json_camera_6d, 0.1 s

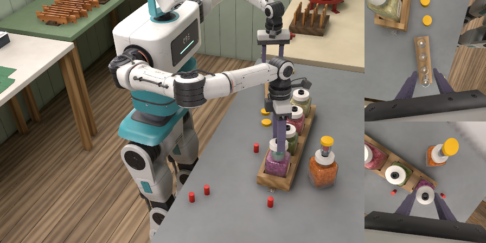R 314 69 1435, 8 88 47, 2 47 -88, 58. L 385 -235 1898, 8 79 60, -99 2 11, 54. Base. Camera 1096, -8 -79 -61
{"right": {"position": [0.314, 0.069, 1.435], "rotation": [0.996, -0.081, -0.025, 0.016, 0.472, -0.881], "gripper": 0.058}, "left": {"position": [0.385, -0.235, 1.898], "rotation": [-0.075, 0.608, -0.791, -0.994, 0.015, 0.106], "gripper": 0.054}, "base": [0.000, 0.000, 0.000]}

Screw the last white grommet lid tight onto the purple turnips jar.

{"right": {"position": [0.314, 0.077, 1.442], "rotation": [0.996, -0.080, -0.025, 0.016, 0.472, -0.881], "gripper": 0.049}, "left": {"position": [0.385, -0.235, 1.898], "rotation": [-0.076, 0.608, -0.791, -0.994, 0.015, 0.107], "gripper": 0.054}, "base": [0.000, 0.000, 0.000]}
